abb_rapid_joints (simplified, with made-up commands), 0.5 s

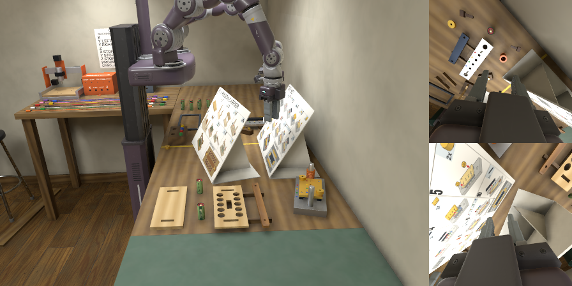R joints 22 41 23 89 1 27 26, 451 -345 1078, 1 1 -100, -75 -66 -1, 32. L joints -15 55 19 69 0 39 45, 528 62 1055, -1 1 -100, 49 -87 -1, 52. Torso joints 945. Base. Camera 230 -1561 1488, 0 92 -39, 100 -1 -3
T_ROB_R: MoveAbsJ [22.0,41.1,22.8,88.7,1.0,27.2,25.8], v10, fine, tool0;
T_ROB_R: g_MoveTo 32.2;
T_ROB_L: MoveAbsJ [-15.2,54.6,18.8,68.7,-0.2,38.5,44.6], v10, fine, tool0;
T_ROB_L: g_MoveTo 52.2;
Set_torso [944.8];
Set_base [0.0,0.0,0.0];

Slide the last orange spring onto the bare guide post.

T_ROB_R: MoveAbsJ [22.1,41.1,22.8,88.7,1.1,27.3,25.7], v10, fine, tool0;
T_ROB_L: MoveAbsJ [-16.2,71.9,18.4,56.6,0.2,33.2,40.9], v300, fine, tool0;
Set_base [0.0,0.1,0.0];
